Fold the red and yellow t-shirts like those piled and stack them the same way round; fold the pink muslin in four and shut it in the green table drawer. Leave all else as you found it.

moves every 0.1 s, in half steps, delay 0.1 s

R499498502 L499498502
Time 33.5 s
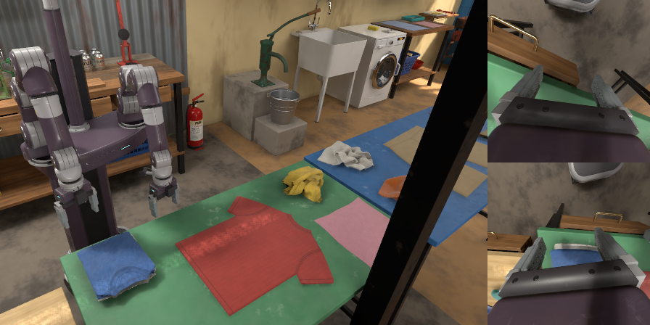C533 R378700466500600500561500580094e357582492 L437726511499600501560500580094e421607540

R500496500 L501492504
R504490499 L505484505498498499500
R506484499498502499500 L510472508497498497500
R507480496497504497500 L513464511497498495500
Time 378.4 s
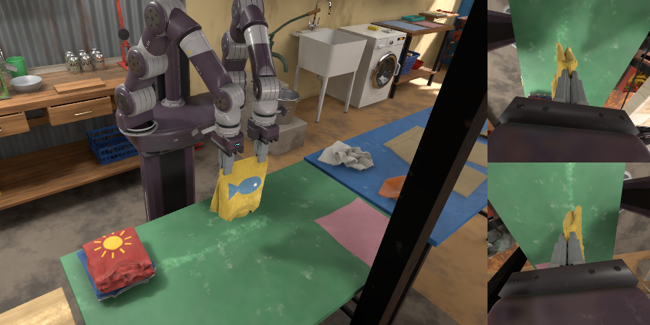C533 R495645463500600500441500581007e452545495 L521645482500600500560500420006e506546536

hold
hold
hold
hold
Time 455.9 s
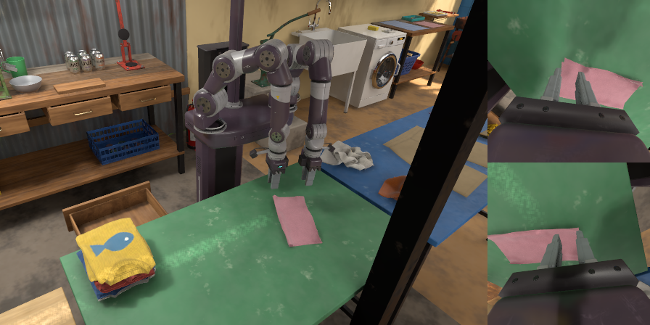C533 R540703529500600500477500597030e528578535 L576704538500600501523501403030e569580558

R501506514500508500500 L494508499500508500500
R501506512500506500500 L494506499500506500500
R500506508500504500500 L496504501500504500500
hold
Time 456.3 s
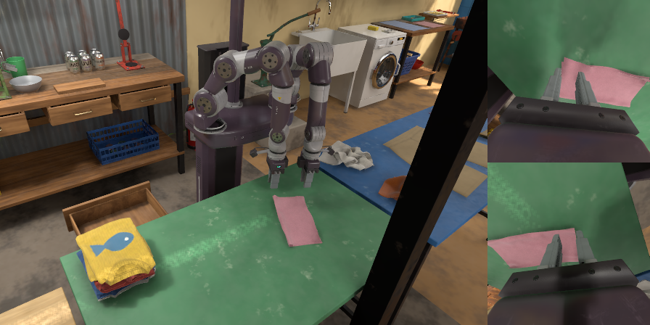C533 R541705532500600500483500599030e529579537 L574706537500600500516500401030e569582557

R499500502500502500500
hold
hold
R500510500 L496510499
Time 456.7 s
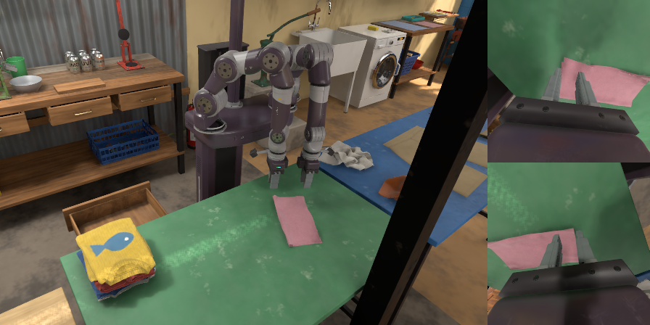C533 R541705532500600500485500599030e530580537 L574706537500600500515500401030e569582556

R501522498 L495522497
R503530495 L497530497
R501536498 L497536497498502499500
R501534498 L495536497
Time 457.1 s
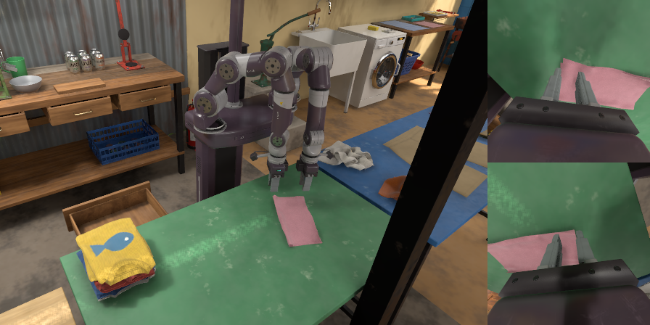C533 R541710531500600500485500599030e532584536 L574711537500600501515501401030e569586554

R501530498 L495530497
R500528500 L496526499
R500526502 L498524499
R500522502 L498522500
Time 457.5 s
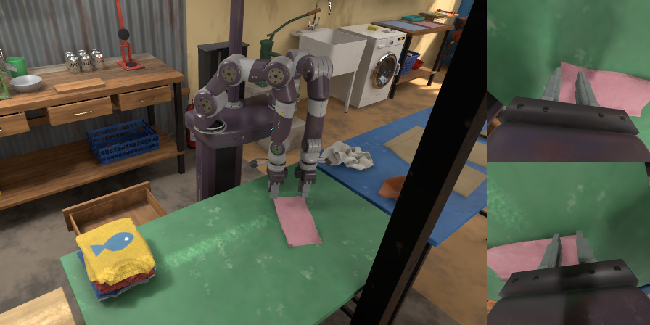C533 R542717531500600500485500599030e535591534 L573718536500600500515500401030e569592550

R500518500 L498520500
R500512500 L498514500
R498508500 L498508500
R498504500
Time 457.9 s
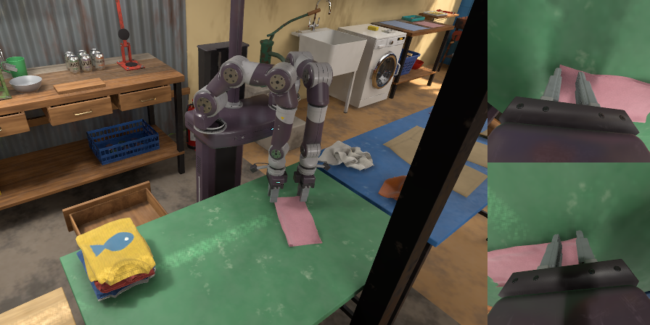C533 R542722531500600500485500599030e537595533 L573723536500600500515500401030e570597548

Re471506509
R500498502
Re470504511
hold
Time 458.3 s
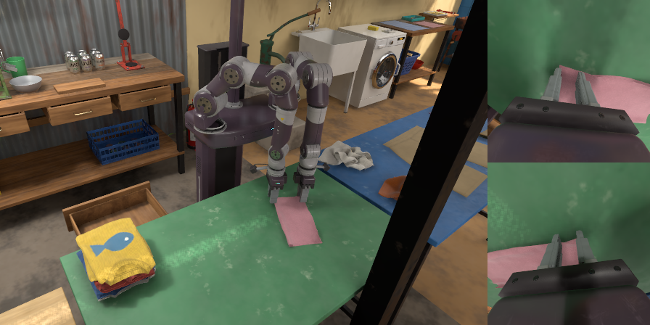C533 R542723531500600500485500599030e537596533 L573724536500600500515500401030e570597548

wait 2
R498500500 L500500500
R498502500 L500502500
R500504502 L499504502
R500504502 L499504502
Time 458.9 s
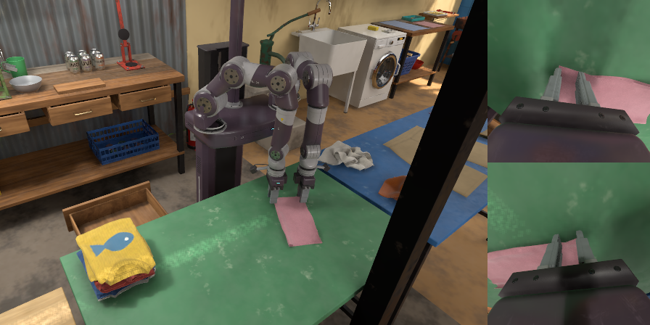C533 R542723531500600500485500599030e538596533 L573724536500600500515500401030e570597548

R498502500 L498504500
R498502500 L498502500
R498504500 L499504502
hold
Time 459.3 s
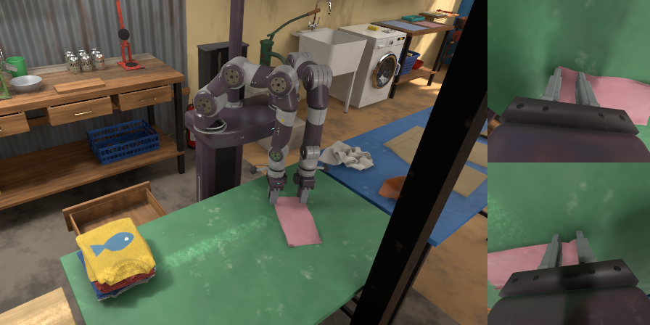C533 R542724531500600500485500599030e538597533 L573725536500600500515500401030e570598547

R498502500
L498502500
hold
hold
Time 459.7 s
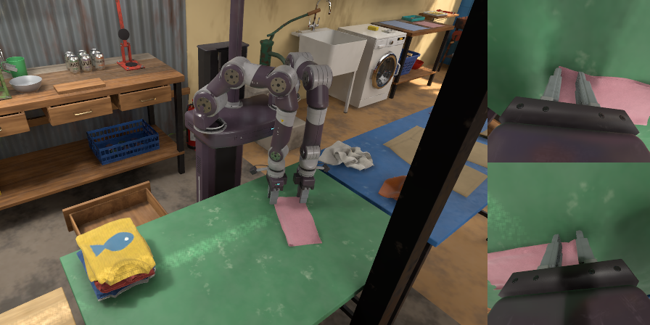C533 R542724531500600500485500599030e538598533 L573725536500600500515500401030e570598547

R499502502500502500490 L499502502500500500490
R499502502500502500490 L499502502500500500490
R498502500500500500490 L500502500500500500490
R498502500500500502490 L500502500500500500490
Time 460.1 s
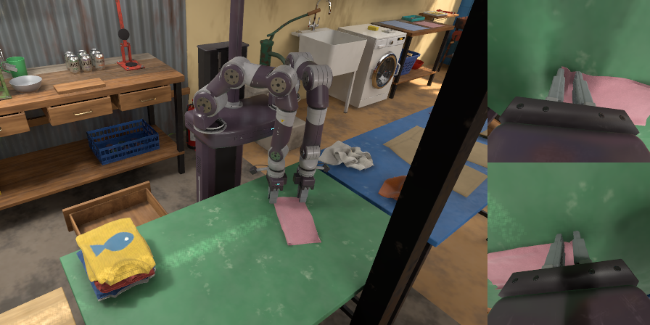C533 R542724531501600500486500599016e538598533 L573725536500600500514500401010e570598547

R498504500500500502493 L500502500498500500495
R499504502500500500495 L500502500498500500495
R499502502
hold
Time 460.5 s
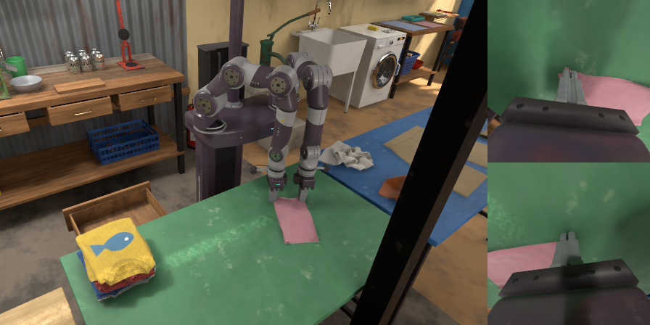C533 R542724531500600500486500599002e538598533 L573725536500600500514500401002e570598547

hold
hold
R499504502
L499504502
hold
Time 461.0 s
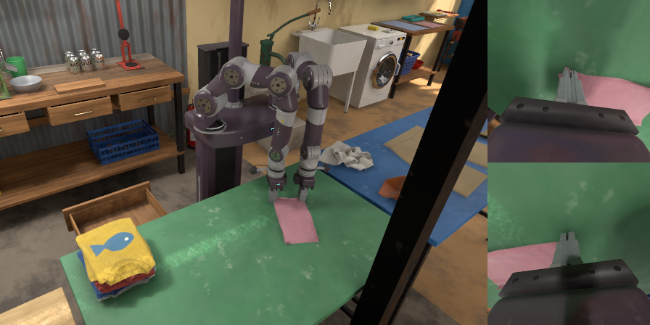C533 R542724531500600500486500599002e538598533 L573725536500600500514500401002e570598548

R498502500
L498502500
hold
R499504502
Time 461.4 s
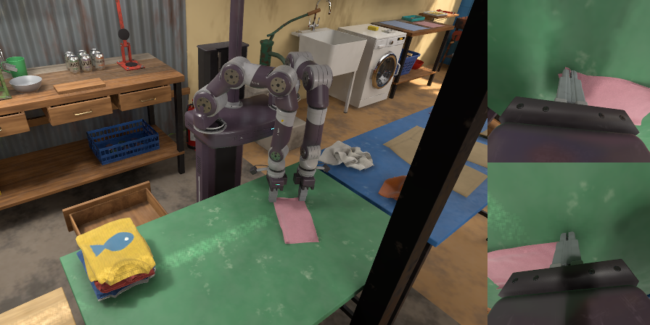C533 R542724531500600500486500599002e538598533 L573725536500600500514500401002e570598548

L500504502
hold
R499502502
hold
L498502500
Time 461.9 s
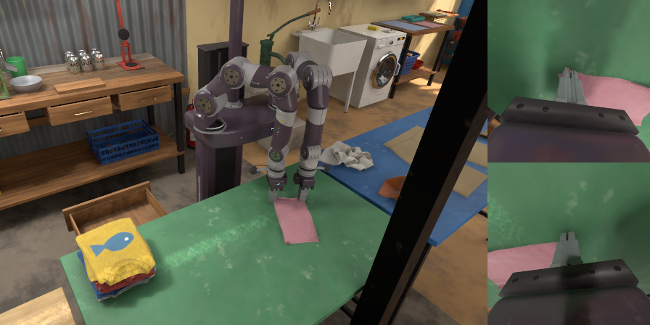C533 R542724531500600500486500599002e538598533 L573725536500600500514500401002e570598548

R498504500
hold
L500504502
R499502502
hold
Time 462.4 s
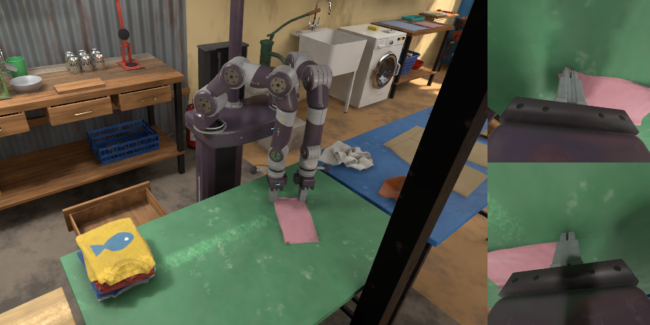C533 R542724531500600500486500599002e538598533 L573725536500600500514500401002e570598548

R499504502
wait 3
L499502502
R498502500
L500504502
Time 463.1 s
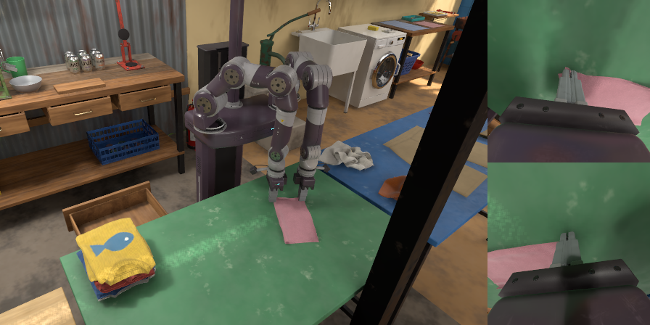C533 R542724531500600500486500599002e538598533 L573725536500600500514500401002e570598548

R499504502
hold
hold
R499502502
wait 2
R498504500 L499502502
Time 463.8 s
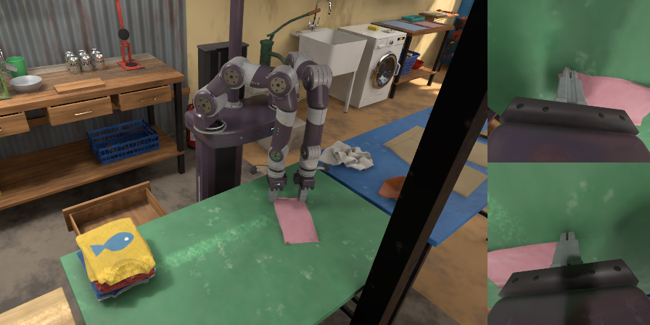C533 R542724531500600500486500599002e538598533 L573725536500600500514500401002e570598548

hold
L500504502
R499502502
hold
hold
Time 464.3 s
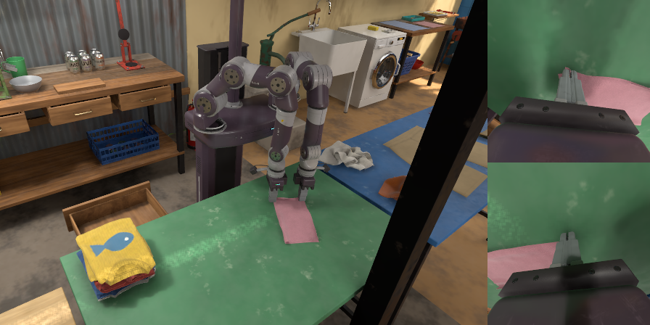C533 R542724531500600500486500599002e538598533 L573725536500600500514500401002e570598548

R499504502
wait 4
R498502500
hold
hold
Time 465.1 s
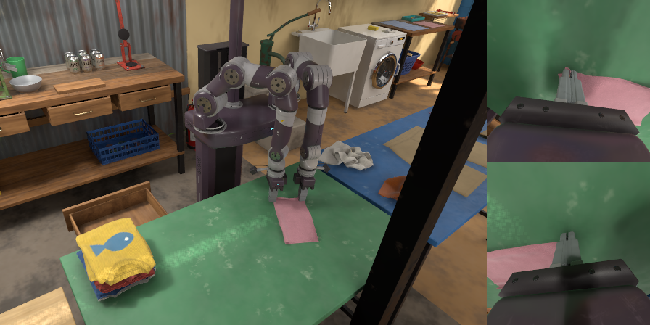C533 R542724531500600500486500599002e538598533 L573725536500600500514500401002e570598548

R499504502
hold
hold
hold
R499502502
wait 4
L499502502
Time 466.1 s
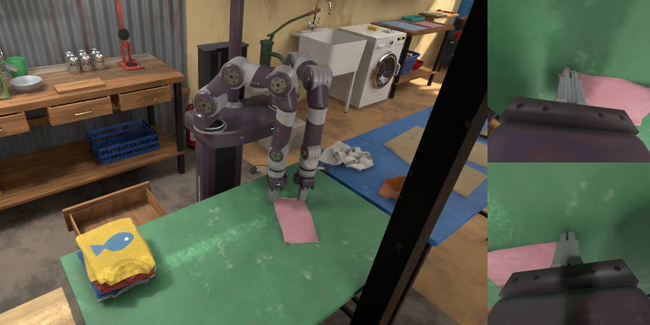C533 R542724531500600500486500599002e538598533 L573725536500600500514500401002e570598548

R498494500 L499494502500498498500
R498482500 L500484500
R498476500500498500500 L500476500
R498476500 L498474500
